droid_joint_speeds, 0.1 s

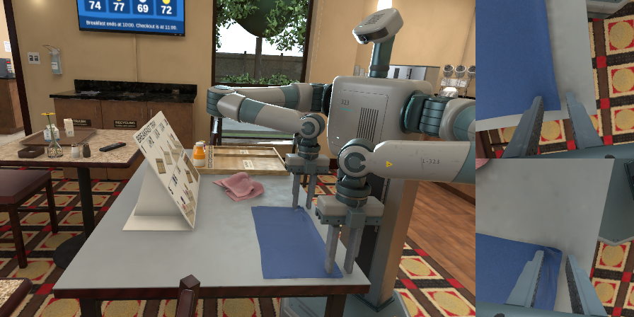R joints 89 13 -98 130 -96 84 59, 371 11 20, 0 0 -100, -86 51 0, 34. L joints 91 54 -100 117 86 -82 -57, 532 282 20, 0 0 -100, -86 51 -1, 34. Torso joints 614. Base. Camera 1070 623 448, -55 -78 -30, -82 57 5

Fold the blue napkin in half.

[0.01, -0.01, 0.01, -0.02, 0.04, 0.01, -0.01, 0.74, 0.00, 0.00, 0.00, 0.01, 0.01, 0.00, 0.01, 0.74, 0.000, 0.000, 0.000, 0.00]
